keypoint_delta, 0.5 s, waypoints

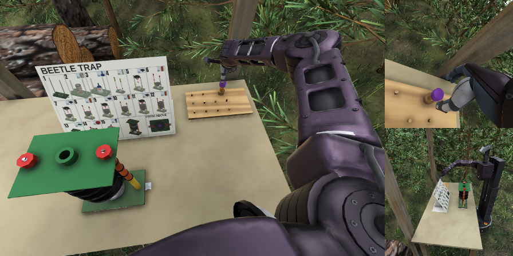R 135 515 603, 0 100 1, 27 -1 96, 54, tips 12 6 104, 20 73 106, 5 73 105, -8 34 55, -18 33 50. Base. Camera 630, 0 84 54, 100 0 0

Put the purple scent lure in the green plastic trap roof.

R501530500504499511496500485t500508500i500494500m500491500r500500500l500500500 B500500500
